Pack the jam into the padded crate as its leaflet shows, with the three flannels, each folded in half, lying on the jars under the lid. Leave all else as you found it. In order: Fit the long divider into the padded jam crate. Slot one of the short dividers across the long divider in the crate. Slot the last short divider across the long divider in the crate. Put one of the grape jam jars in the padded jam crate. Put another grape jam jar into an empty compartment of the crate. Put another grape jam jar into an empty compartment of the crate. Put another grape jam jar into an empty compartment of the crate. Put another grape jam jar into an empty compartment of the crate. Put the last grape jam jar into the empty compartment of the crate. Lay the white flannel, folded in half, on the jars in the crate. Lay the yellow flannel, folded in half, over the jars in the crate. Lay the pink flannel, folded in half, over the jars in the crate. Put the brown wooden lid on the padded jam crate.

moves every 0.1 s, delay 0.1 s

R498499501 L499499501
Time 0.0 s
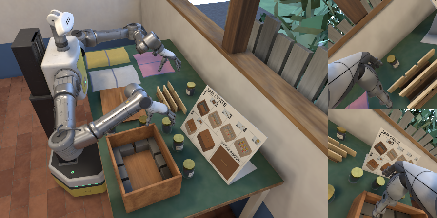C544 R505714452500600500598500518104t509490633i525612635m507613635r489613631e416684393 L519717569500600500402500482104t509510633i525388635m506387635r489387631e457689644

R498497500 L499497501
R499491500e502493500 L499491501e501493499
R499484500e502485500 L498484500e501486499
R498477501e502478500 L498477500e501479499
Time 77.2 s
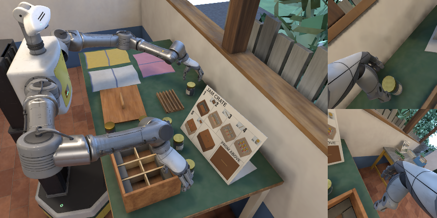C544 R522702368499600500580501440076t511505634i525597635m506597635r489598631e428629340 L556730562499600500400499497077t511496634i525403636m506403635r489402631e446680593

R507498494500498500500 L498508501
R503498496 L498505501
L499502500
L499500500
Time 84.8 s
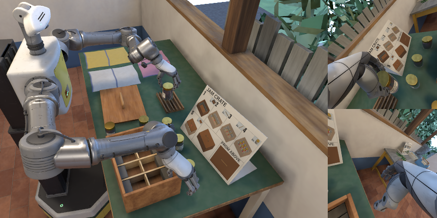C544 R526702365499600500581501442076t511505634i525597635m506597635r489598631e429629340 L514696496501600501403500523050t513483634i525419635m506415635r489422631e455669583

L476498465500504500500t501470493
L476499464500505501500t501470493
L477498464500504501500t501470493
L477498465500504500500t501470493
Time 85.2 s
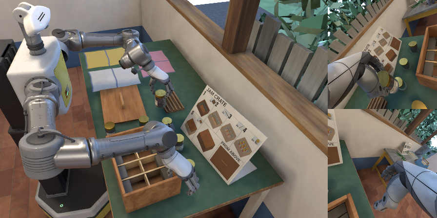C544 R526702365499600500581501442076t511505634i525597635m506597635r489598631e429629340 L504696481500600501404500529050t513483634i525419635m506415635r489422631e459668574

L477498465499504500500t501470493
L477498465499504500500t501470493
L477498465500505500500t500470493
L477499465500505500500t500470493
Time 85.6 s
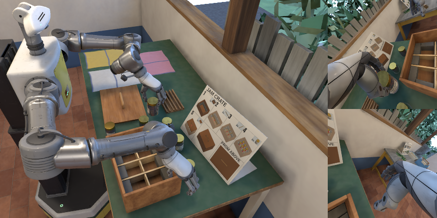C544 R526702365499600500581501442076t511505634i525597635m506597635r489598631e429629340 L495696465500600500406500534050t513483634i525419635m506415635r489422631e463669562

L477499465500504500500t500470493
L476498465500504500500t500470493e505496468
L476498465500504500500t500470493e505488469
Re503498502 L477498465499504500500t500470493e504480472
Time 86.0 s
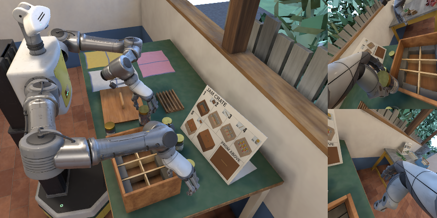C544 R526702364499600500581501442076t511505634i525597635m506597635r489598631e430629340 L485696450500600501408500540050t513483634i525419635m506415635r489422631e465668549

L477498466499504500500t500470493e503482470
L476497466499504500500t500470493
L476499465500504500500t500470493
L478501465500504500500t500470493
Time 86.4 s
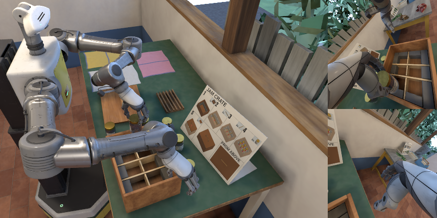C544 R526702365499600500581501442076t511505634i525597635m506597635r489598631e430629341 L475696435500600500411500545050t513483634i525419635m506415635r489422631e466662536

L480511471500504500500t500470493
L484521478499503500500t500470493
L491529489t500470493
L496532497t500470493
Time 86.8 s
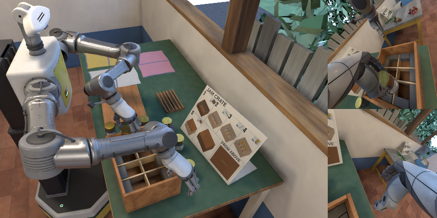C544 R526702364499600500581501442076t511505634i525597635m506597635r489598631e430629341 L468703423500600501413499550050t513483634i525419635m506415635r489422631e465664524

L498531501t500470493e498516502
L498528501t500470493
L499523501t500470493
L499520501t499470493
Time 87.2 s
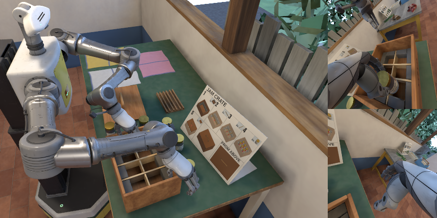C544 R526702365499600500581501442076t511505634i525597635m506597635r489598631e430629341 L468716423500600500413499550050t513483634i525419635m506415635r489422631e464671524

L499517502t499470493
L499513501t499470493
L499508501t499470493
L499504501t499470493
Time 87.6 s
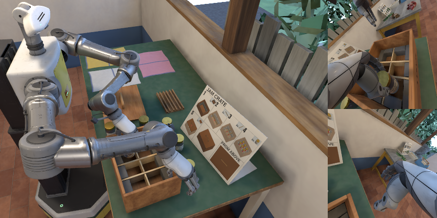C544 R526702365499600500581501442076t511505634i525597635m506597635r489598631e430629341 L468723423499600500413499550050t513483634i525419635m506415635r489422631e463676524

Lt499470493
Lt499470493r501503499
Lt499470493
Lt499470493
L498499501t499470493
L498504501500501499500t499470493
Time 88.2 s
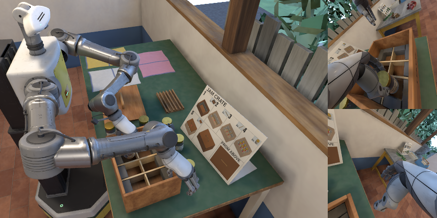C544 R526702365499600500581501442076t511505634i525597635m506597635r489598631e430629341 L468724423500600500413500550050t513483634i525419635m506415635r489422631e462677525

L497510502t499470493
L498514502t499470493
L498515501t499470493
L499515500t499470493
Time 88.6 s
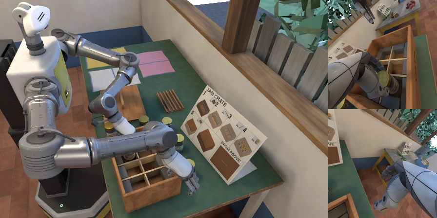C544 R526702365499600500581501442076t511505634i525597635m506597635r489598631e430629341 L468728424500600500414500550050t513483634i525419635m506415635r489422631e462680525

L499513501t499470493
L498509501t499470493e499502499
L498504501t499470493
Lt499470493
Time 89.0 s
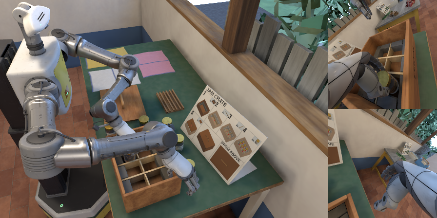C544 R526702365499600500581501442076t511505634i525597635m506597635r489598631e430629341 L468735424500600500414500550050t513483634i525419635m506415635r489422631e461683525

L499499501t499470493
Lt499470493
Lt498470493
L499499501t498470493
L499501501t498470493
L499503501t498470493
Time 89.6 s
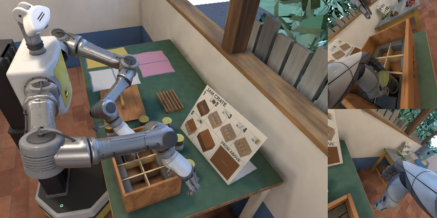C544 R526702365499600500581501442076t511505634i525597635m506597635r489598631e430628341 L468735424500600500414500550050t513483634i525419635m506415635r489422631e461683525

L499503500t498470493
L499503500t498470493
L498504501t498470493e501497498
L498504501t498470493e502494498
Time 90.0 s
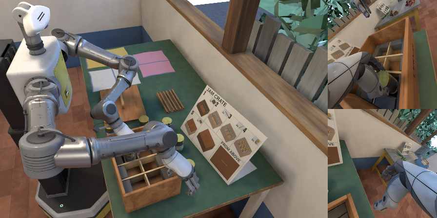C544 R526702365499600500581501442076t511505634i525597635m506597635r489598631e430628341 L468737424500600500414500550050t513483634i525419635m506415635r489422631e460684525

L499503501t498470493e502492497
L499503501t498470493e502492497
Lt498470493e501495497
L499498501t498470493r500502500e499503499
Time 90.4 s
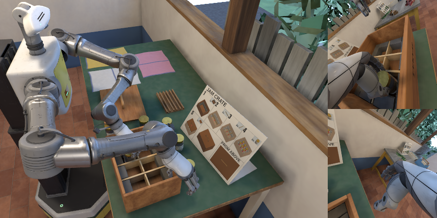C544 R526702365499600500581501442076t511505634i525597635m506597635r489598631e430629341 L468739424500600500414500550050t513483634i525419635m506415635r489422631e461681525

Lt498470493
Lt498470493
Lt498470493r500503499
Lt498470493
Lt498470493
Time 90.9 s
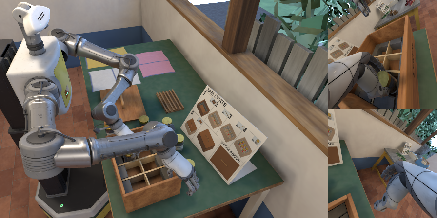C544 R526702365499600500581501442076t511505634i525597635m506597635r489598631e430629341 L468739424500600500414500550050t513483634i525419635m506415635r489422631e461681525

Lt498480496i499511498m500507498r500502500
L498499501t499495500i500503500m500502500r500501500
Lt500501500i500499500m500499500r500499500
hold
Li500499500m500499500r500498500
Lt500501500i500499500m500499500
